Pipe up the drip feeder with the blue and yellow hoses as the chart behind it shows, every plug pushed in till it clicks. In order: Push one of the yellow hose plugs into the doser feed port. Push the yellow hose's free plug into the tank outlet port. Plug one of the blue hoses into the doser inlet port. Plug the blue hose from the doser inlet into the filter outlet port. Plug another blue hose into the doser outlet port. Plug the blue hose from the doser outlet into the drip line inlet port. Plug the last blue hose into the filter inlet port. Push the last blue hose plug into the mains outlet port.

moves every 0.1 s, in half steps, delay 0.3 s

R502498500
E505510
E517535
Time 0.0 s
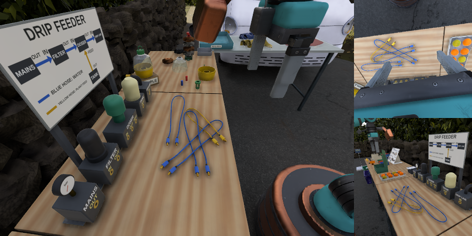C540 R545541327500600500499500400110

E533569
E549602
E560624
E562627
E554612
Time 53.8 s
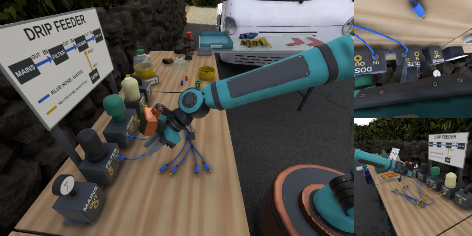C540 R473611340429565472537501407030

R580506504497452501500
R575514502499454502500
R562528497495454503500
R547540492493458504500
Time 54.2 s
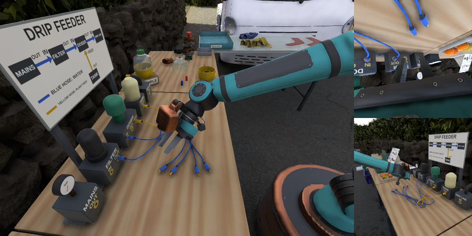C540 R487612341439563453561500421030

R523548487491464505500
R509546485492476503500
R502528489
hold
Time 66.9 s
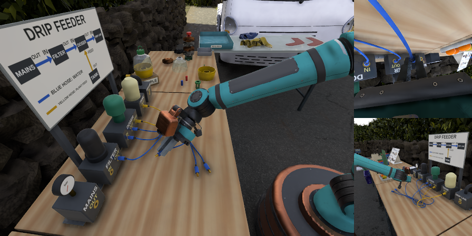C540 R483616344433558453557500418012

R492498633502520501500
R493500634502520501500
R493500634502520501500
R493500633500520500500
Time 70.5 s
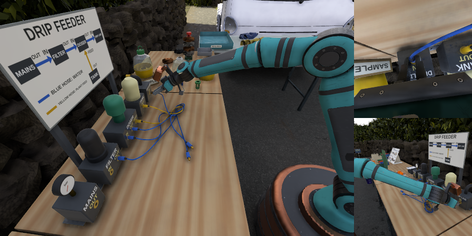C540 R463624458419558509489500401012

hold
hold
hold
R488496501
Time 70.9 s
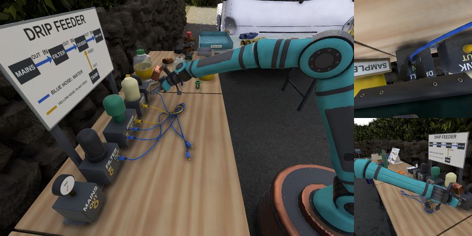C540 R460624458419558509489499401012

R478496502
R472496503
R472496501
hold
R480496502
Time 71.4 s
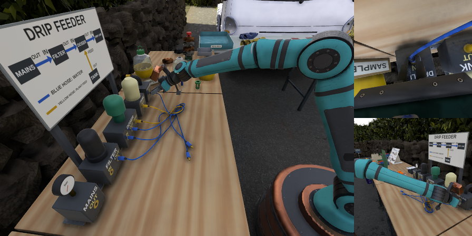C540 R459624459419558508489499401012

hold
hold
R494496501
R506496499
R508496499
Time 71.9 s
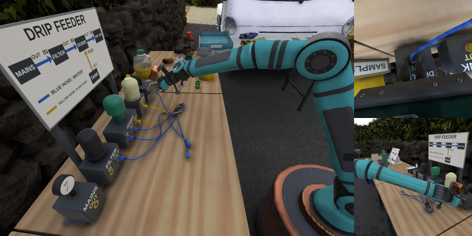C540 R458624459420559508489499401012

hold
hold
R504496498500500500518
hold
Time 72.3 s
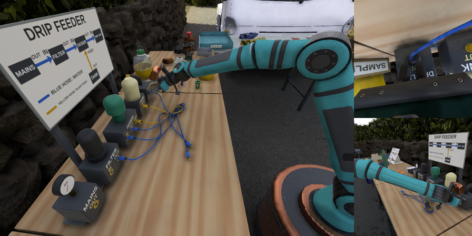C540 R458624459419557509489499401012

hold
hold
hold
hold
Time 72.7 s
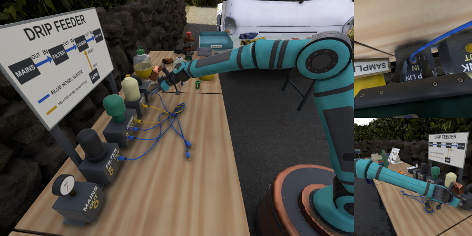C540 R459624459419557509489499401030

R521478494500492500500
R541458487500482500500
R562438474500470502500
R567436459500462502500
R562450436500456500500
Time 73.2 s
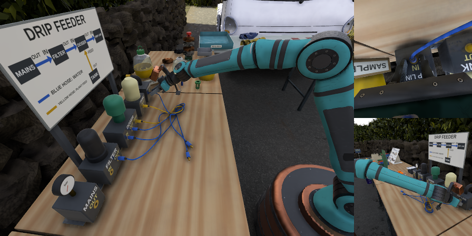C540 R459623458419558508490499401030

R555464422500454500500
R546480406500454500500
R542488400500454500500
R538494394500454500500
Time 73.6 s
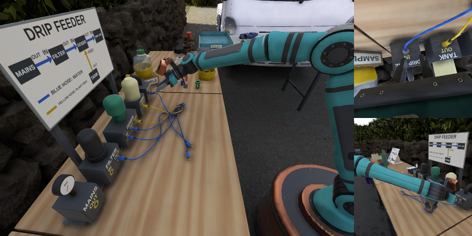C540 R470613452418557492510500401030

R536498392499454497500
R536498392498452499500
R538498392498452499500
R538498393500452500500
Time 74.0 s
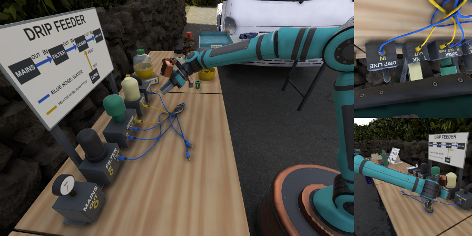C540 R478611436423557470537500407030

R539498391500454500500
R539498391500454500500
R539500393499454499500
R539498394499454499500
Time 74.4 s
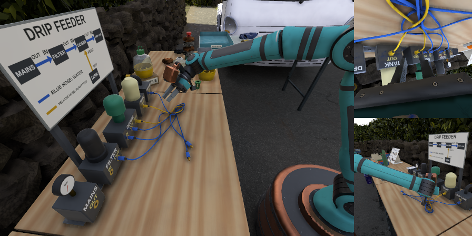C540 R483611420433557452558500419030

R541500394499452498500
R541498395500454500500
R540498396500454500500
R541498396500454500500
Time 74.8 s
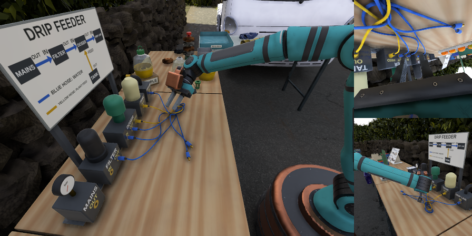C540 R491611399451557434580500440030

R541500397499452498500
R541504399499452498500
R540508402499454498500
R537518410500454500500
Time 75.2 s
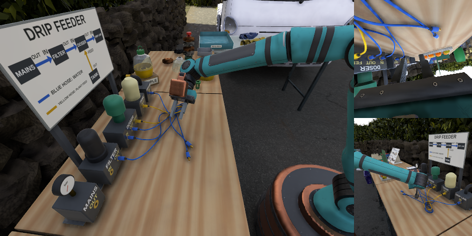C540 R497611381470557423593501464030

R534530418500456500500
R525546440500460500500
R515550462500470498500
R509536482500482498500
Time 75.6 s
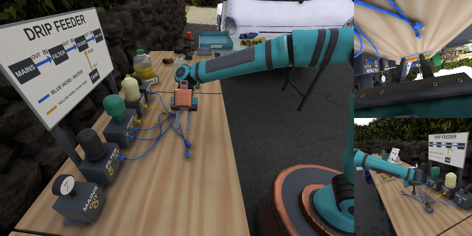C540 R504613364493557418600500491030

hold
hold
hold
hold
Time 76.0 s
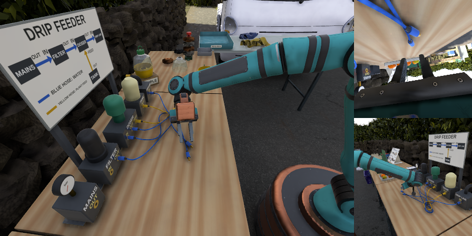C540 R507621356509557419599500511030

R502512484500498502500
R503526472500494502500
R505544462
R505550466500494500500
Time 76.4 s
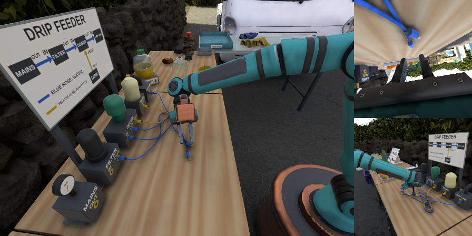C540 R508621356510557419599500512030

R503544478
R502530488
R503514494
hold
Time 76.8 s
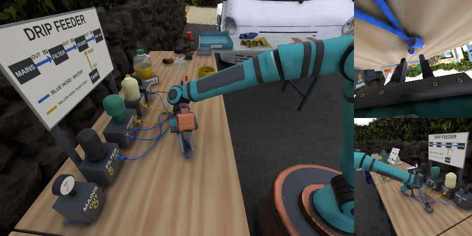C540 R508628351512557419599500515030

hold
R500498498500500500470
hold
hold
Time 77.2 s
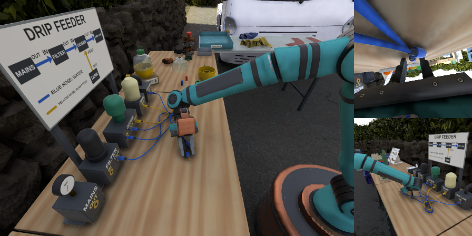C540 R508632349513557419599500516030

hold
hold
hold
R500480500506506501500
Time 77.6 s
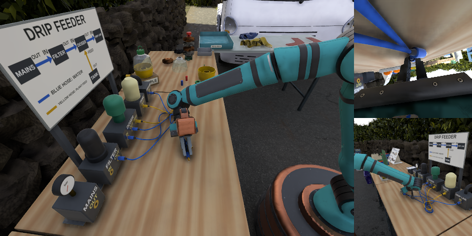C540 R508632349513557419599500516013

R498458500510512502500
R496428499516524503500
R491414495518532502500
R481422490516540500500
R471442483512542501500
R462466479508544500500
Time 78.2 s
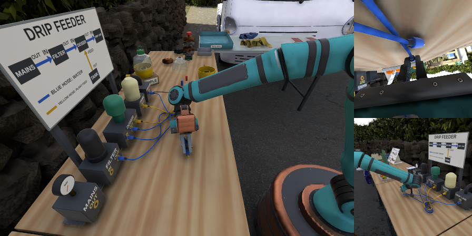C540 R508627350508561421599500510013

R456480474504546500500
R454488472502546500500
R453496471502546500500
R454498470501546502500
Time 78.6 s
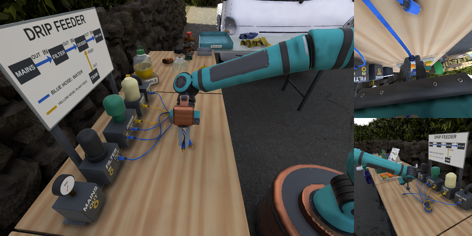C540 R503616347489567427599500485013

R453500471501546502500
R452500471501546502500
R453500471501546502500
R453500471501546502500
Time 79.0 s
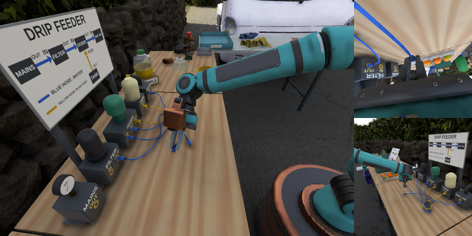C540 R494615343470568433591499459013

R454502472501546502500
R453502472500546500500
R454500473500546500500
R455500473500546500500
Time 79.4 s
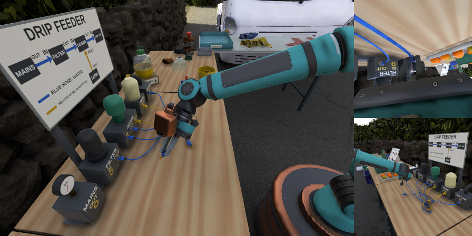C540 R486615338453568444576500435013

R455502473502546501500
R454502475502546501500
R457502475502546501500
R456500477500546500500
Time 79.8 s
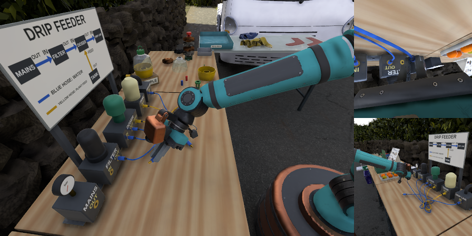C540 R477615333439568459555499417013

R456502476499544502500
R457504478501540504500
R459506482501538506500
R464508487501534506500
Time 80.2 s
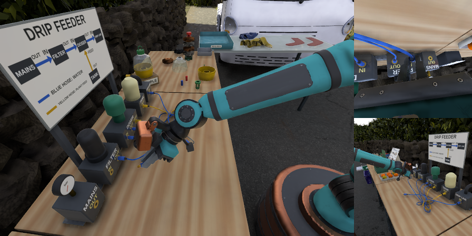C540 R469616329431568478530500405013

R466510494499528508500
R468514500499522510500
R470516501500518512500
R470516502500516512500
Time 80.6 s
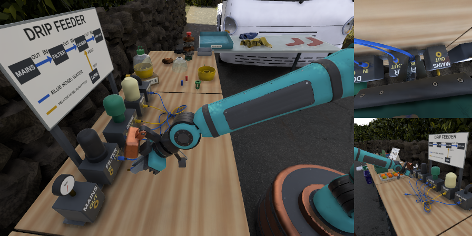C540 R461617326426567495507500400013

R474514503500514512500
R476514505501512512500
R482512503501508510500
hold
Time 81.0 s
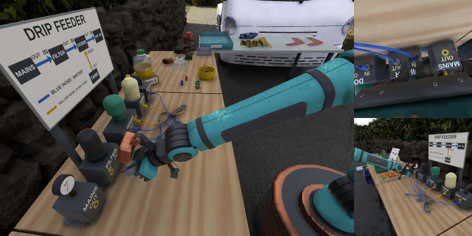C540 R455621326422562504494500400013

R496498500500502502500
hold
hold
R502498500
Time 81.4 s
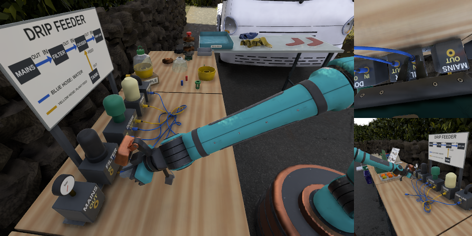C540 R452623326419557509489500401013

R498498500
R486498502
R476498503
R476500505
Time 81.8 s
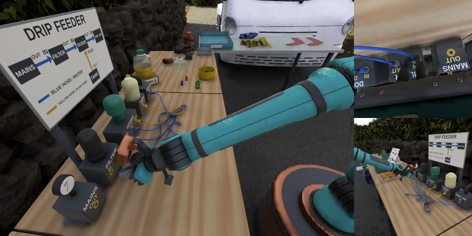C540 R451623326419557509489500401013

R480498504
R482496504
R484496502
hold
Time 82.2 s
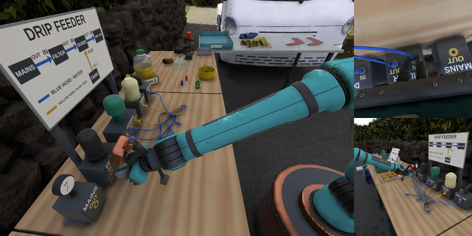C540 R447624327419557509489500401013

hold
hold
R486496502
R476496503
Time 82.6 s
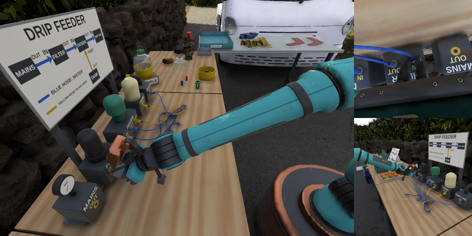C540 R446623327419558509489500401013

R470496503
R472496503
R472498503
hold
hold
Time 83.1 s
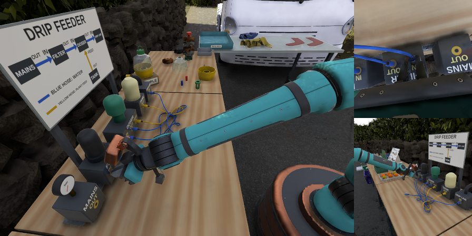C540 R444623327420559510488500401013

hold
R494496501
R504496500
R508496499
hold
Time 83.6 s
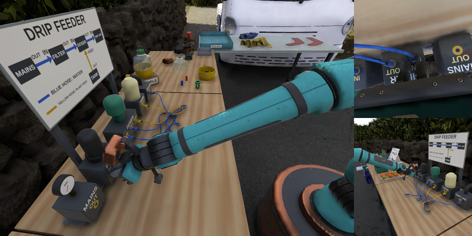C540 R443623327420559510488500401013

hold
hold
R506496499500500500517
hold
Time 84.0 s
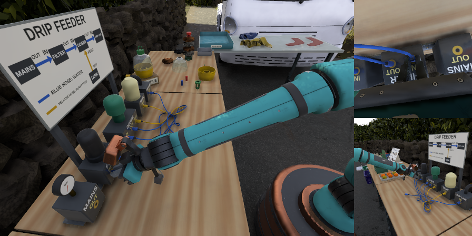C540 R443623327419557509489500401013

hold
hold
hold
hold
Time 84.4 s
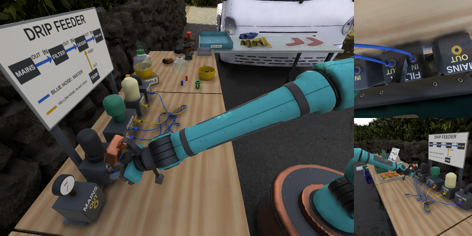C540 R444623327419557509489500401030

hold
hold
hold
R502498502
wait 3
R512490501500496498500
R522480498499492494500
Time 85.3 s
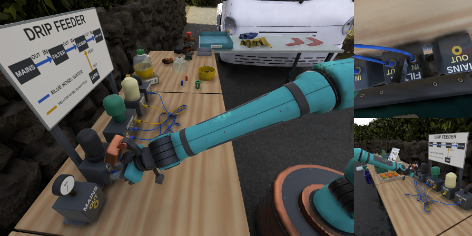C540 R444623327419558509489500401030

R530472497499488492500
R534468495499486490500
R538466495499482490500
R542464496499478488500
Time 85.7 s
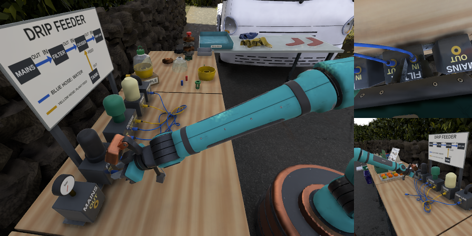C540 R445622327419559508490500400030

R544464499500474488500
R546468506500468490500
R547476516500462490500
R546482526501458492500
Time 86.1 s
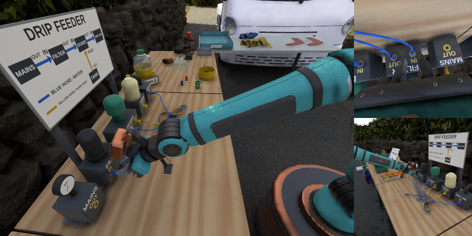C540 R452617327423564500500500400030

R542486531501454494500
R539492535501454496500
R537496538501454498500
R538498540501454498500
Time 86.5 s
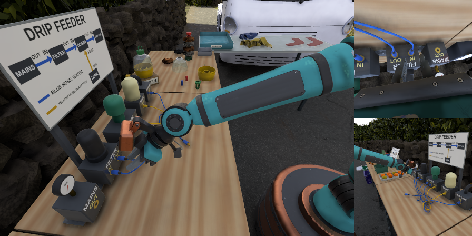C540 R460613329429568484521500402030

R537500539501454498500
R540498540501454498500
R539498539501454498500
R539498541501454498500
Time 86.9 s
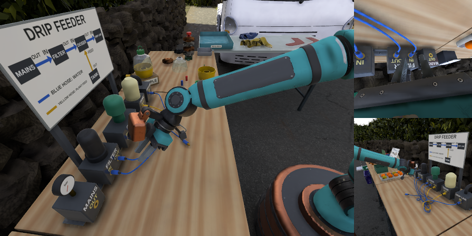C540 R466612335437570466548500412030

R540498542501454498500
R540500542501456499500
R540498542502456499500
R542500541502454499500
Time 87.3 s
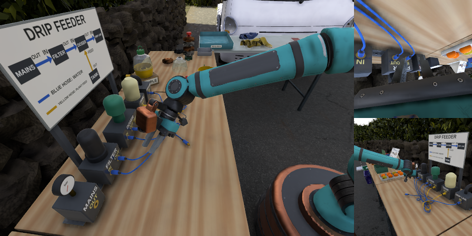C540 R473612343449570450570500429030

R540498543503454498500
R541500544503454498500
R540498543504456498500
R541500544502454499500
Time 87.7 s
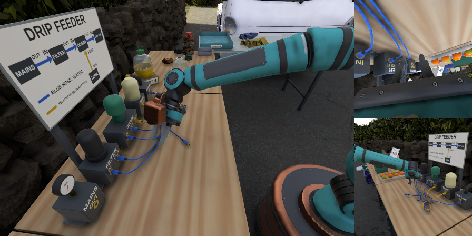C540 R480612350465571439587500451030

R542500546502454499500
R542500545502454500500
R542500544504456497500
R540500544504456498500
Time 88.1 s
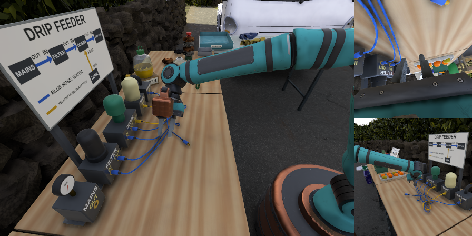C540 R487612358483572433597501476030

R541502545502454498500
R538506542500454500500
R538512536498454498500
R536524525492456497500
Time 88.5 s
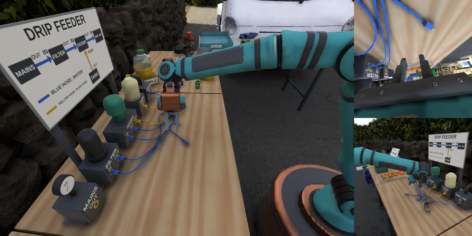C540 R494613367502573432600501504030

R532536512487460493500
R523542499484468492500
R516538491486478492500
R510524492491488496500
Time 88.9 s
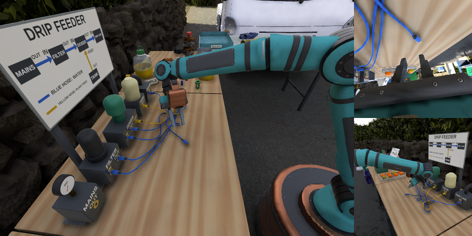C540 R501615374521572434595501531030

hold
hold
hold
hold
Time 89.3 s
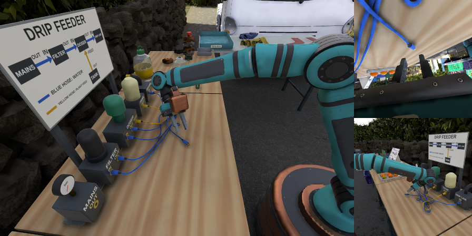C540 R504622373535565432589500546030

hold
hold
R500496496
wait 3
R509510487500492500500
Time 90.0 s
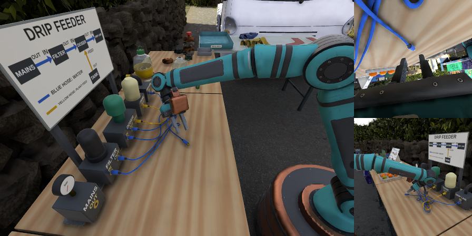C540 R504622373535564432589500546030

R514524473500484500500
R519540465500480500500
R516548468500484500500
R513542480500490500500
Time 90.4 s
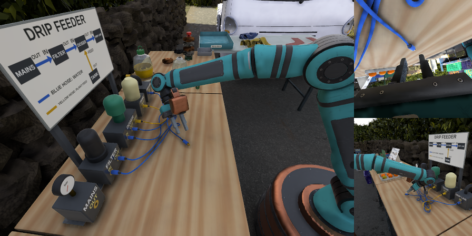C540 R504623372536564433588500548030

R508530488
R503512495
hold
R501498498
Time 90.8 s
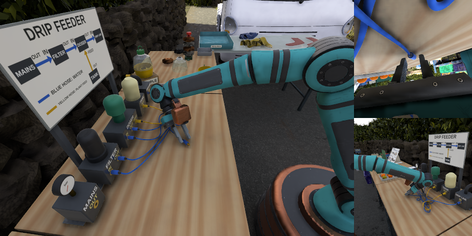C540 R507631367543564436583500556030

R501498498500500500470
hold
hold
hold
